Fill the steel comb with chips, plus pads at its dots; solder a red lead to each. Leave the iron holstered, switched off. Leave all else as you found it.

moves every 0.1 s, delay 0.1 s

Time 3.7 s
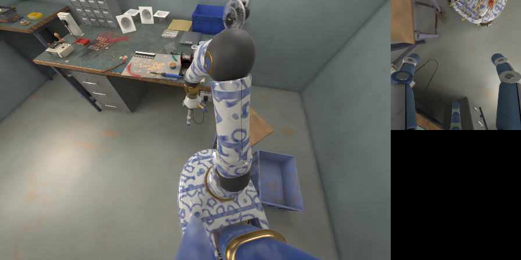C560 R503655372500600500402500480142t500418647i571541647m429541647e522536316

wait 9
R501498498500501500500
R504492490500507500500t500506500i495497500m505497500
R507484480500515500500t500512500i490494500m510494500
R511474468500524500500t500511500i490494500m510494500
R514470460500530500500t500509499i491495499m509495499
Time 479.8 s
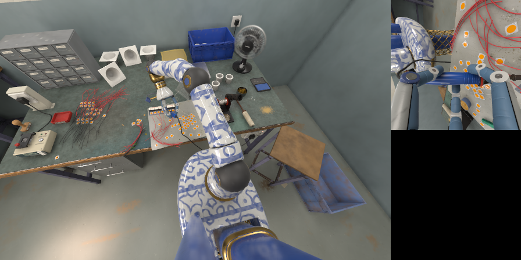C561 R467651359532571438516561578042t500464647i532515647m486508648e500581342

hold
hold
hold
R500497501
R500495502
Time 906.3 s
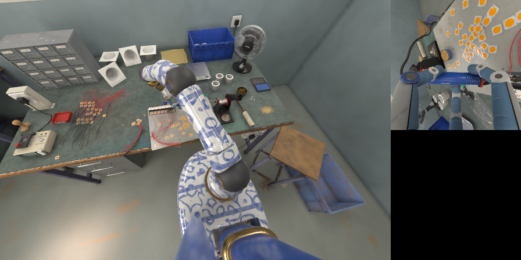C561 R483652380568573489446560559043t500464647i532516647m486509648e488573331

R500498500
R499496500
R499496503
R500498506
R500502505
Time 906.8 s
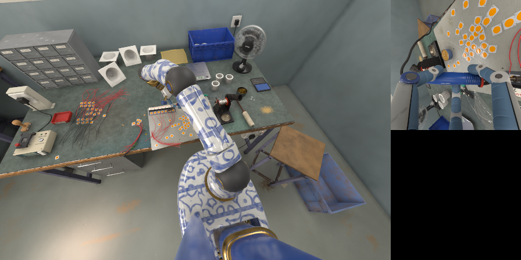C561 R482651380568573489446559559043t500464647i532516647m486509648e488573331

R500503502
hold
hold
R500500500
hold
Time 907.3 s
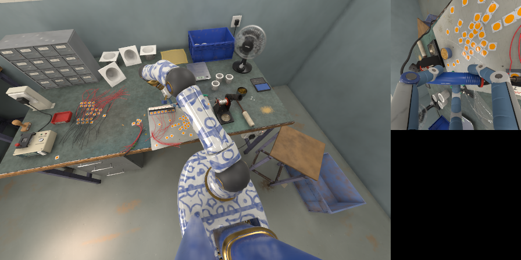C561 R482652382568573489446559559043t500464647i532516647m486509648e488574332

hold
hold
hold
R501500499
hold
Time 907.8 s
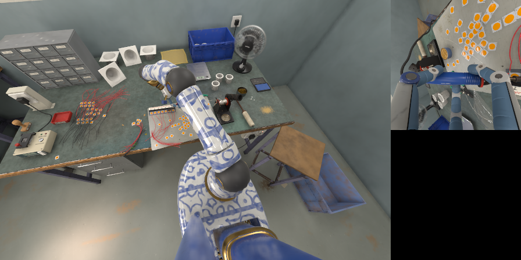C561 R482652382568573489446559559043t500464647i532516647m486509648e488574332

hold
hold
R501499499
hold
R500500499
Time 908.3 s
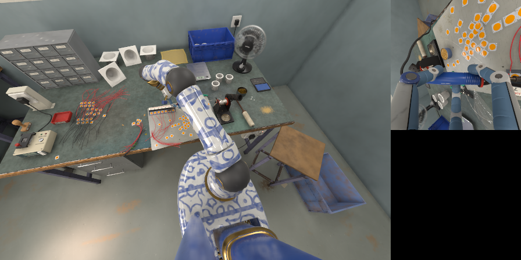C561 R483652382568573489446559559043t500464647i532516647m486509648e488574332

R500500499
hold
hold
hold
hold
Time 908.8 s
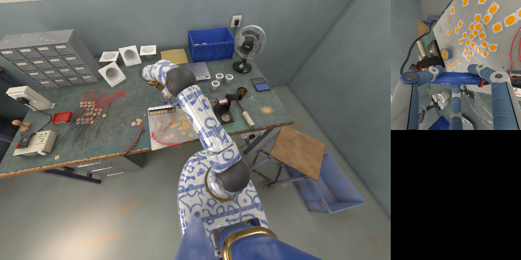C561 R483652381568573489446559559043t500464647i532516647m486509648e488573331

hold
hold
hold
R499500499
hold
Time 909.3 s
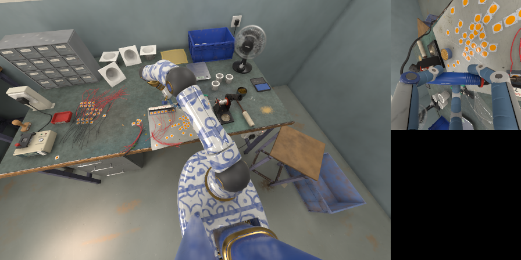C561 R483652381568573489446559559043t500464647i532516647m486509648e488573331

hold
R500499499
hold
hold
hold
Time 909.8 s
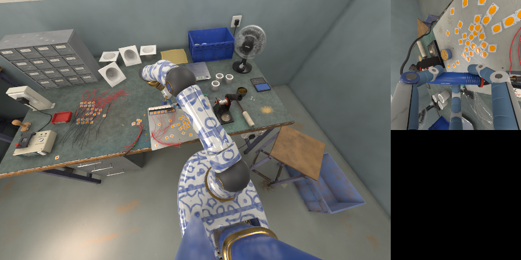C561 R482652381568573489446559559043t500464647i532516647m486509648e488573331

hold
hold
hold
hold
R500500499
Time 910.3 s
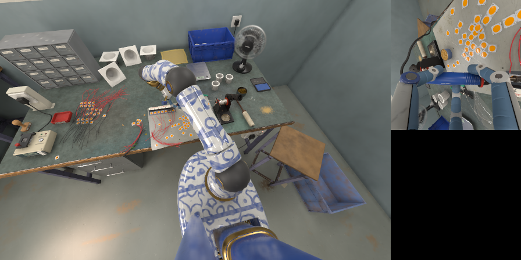C561 R482652381568573489446559559043t500464647i532516647m486509648e488573331

hold
hold
hold
hold
hold
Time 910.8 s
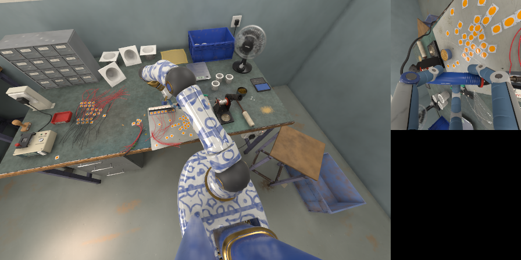C561 R482652381568573489446559559043t500464647i532516647m486509648e488573331

hold
hold
hold
hold
hold
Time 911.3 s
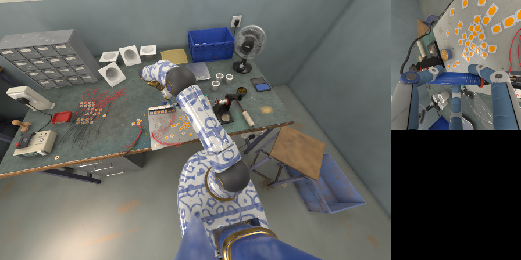C561 R482652381568573489446559559043t500464647i532516647m486509648e488573331

hold
hold
hold
hold
hold
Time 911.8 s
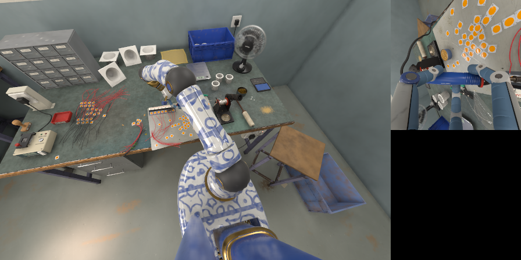C561 R482652381568573489446559559043t500464647i532516647m486509648e488573331

hold
hold
hold
hold
hold
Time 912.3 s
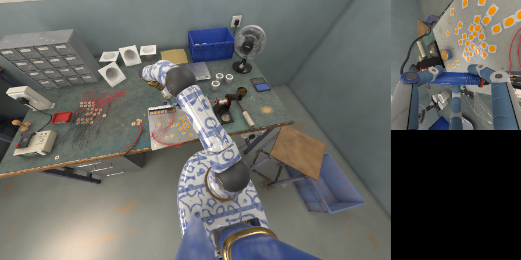C561 R482652381568573489446559559043t500464647i532516647m486509648e488573331

hold
hold
hold
hold
hold
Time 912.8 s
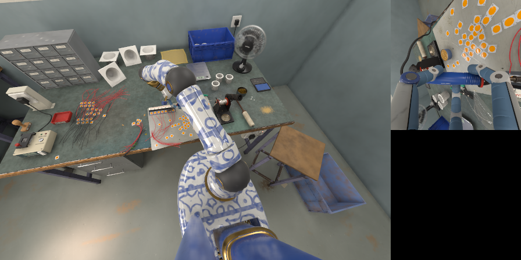C561 R482652381568573489446559559043t500464647i532516647m486509648e488573331

hold
hold
hold
hold
hold
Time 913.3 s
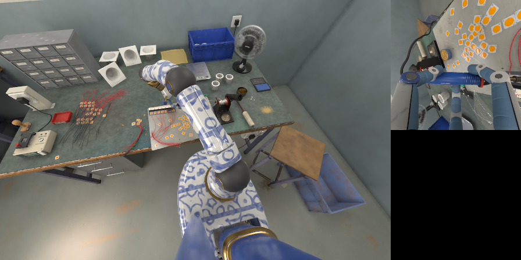C561 R482652381568573489446559559043t500464647i532516647m486509648e488573331

hold
hold
hold
R500497500
R501494500
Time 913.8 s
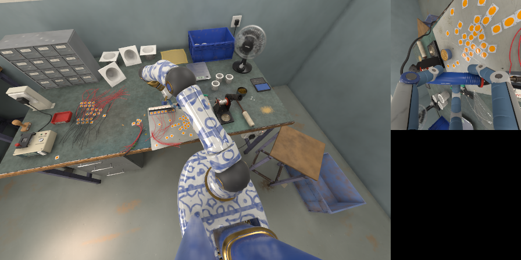C561 R482652381568573489446559559043t500464647i532516647m486509648e488573331

R504494500
R506496501
R505498501
hold
hold
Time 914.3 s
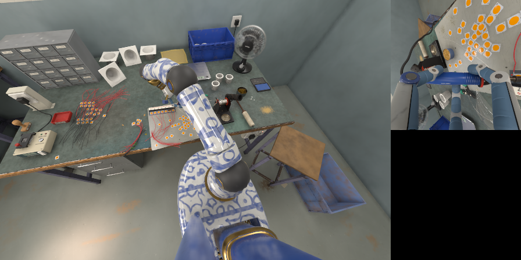C561 R484650381568573489446559559043t500464647i532516647m486509648e489571331

hold
hold
hold
hold
hold
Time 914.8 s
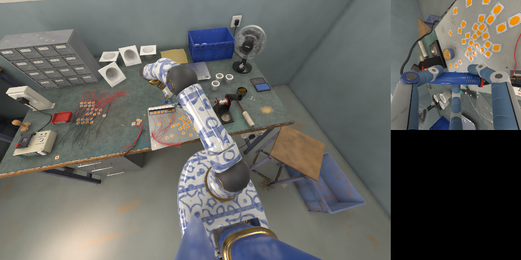C561 R484650381568573489446559559043t500464647i532516647m486509648e489571331

hold
hold
hold
hold
hold
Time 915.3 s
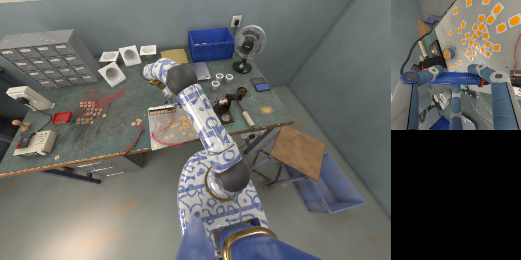C561 R484650381568573489446559559043t500464647i532516647m486509648e489571331

R508491493500506499500
R517482486500511498500
R532477480500516499500
R543478477500518499500
R551480475500518499500
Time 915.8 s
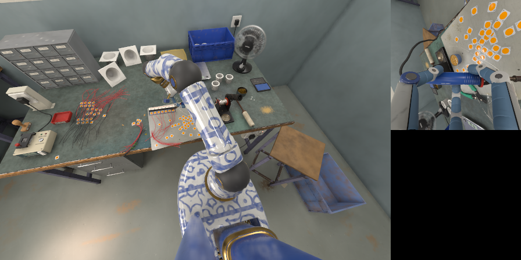C561 R491645376567572481455560566043t500464647i532516647m486509648e494565329

R553484475499518499500e535472491
R554490473499522500500
R553496470499527500500
R550500466499533499500
R547503466499536499500
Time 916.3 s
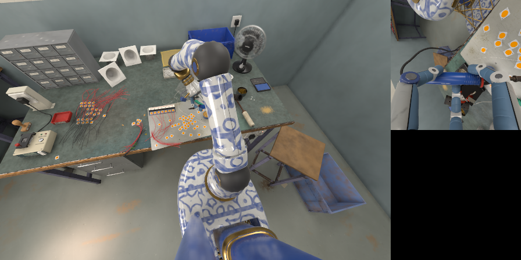C561 R517639361556571457482560578043t500464647i532516647m486509648e511551324

R538510473499530500500
R526515482500520500500
R513515492500509500500
R505511498
R501506500
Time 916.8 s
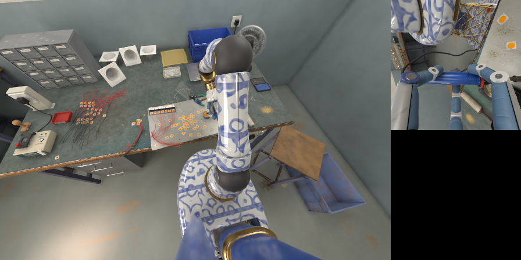C561 R533644348533571438517561578043t500464647i532516647m486509648e521549324

hold
hold
hold
hold
hold
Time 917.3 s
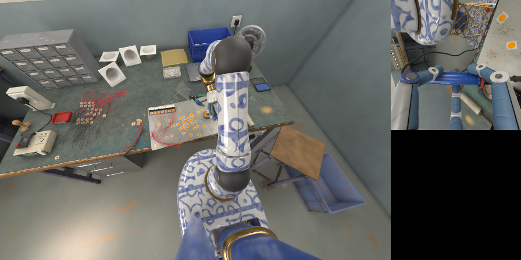C561 R533645348533571438517561578043t500464647i532516647m486509648e521550325

hold
hold
hold
hold
hold
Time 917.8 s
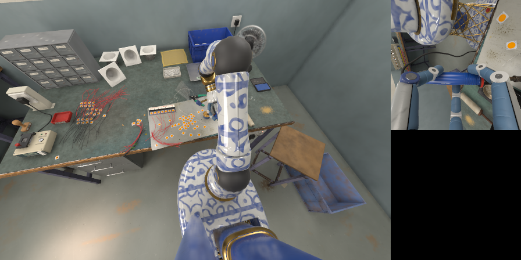C561 R533645348533571438517561578043t500464647i532516647m486509648e521550325

hold
R501493498
R504487494
R511489483
R518497473
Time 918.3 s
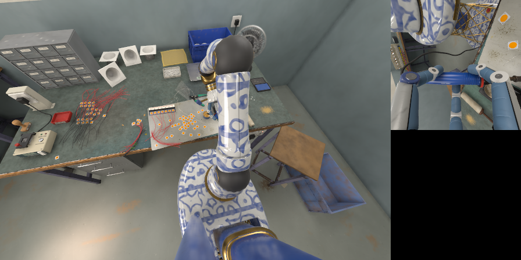C561 R534643347533571438517561578043t500464647i532516647m486509648e522548323

R521507469
R519515472
R512519482
R506519491
R502514497
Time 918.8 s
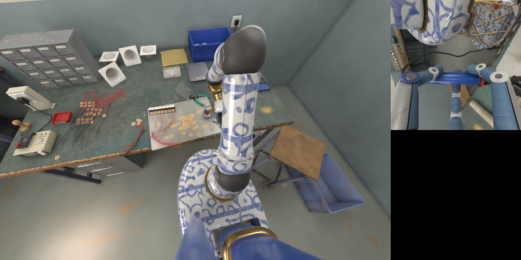C561 R543647334533571438517561578043t500464647i532516647m486509648e525544318

R501508499
hold
hold
hold
hold
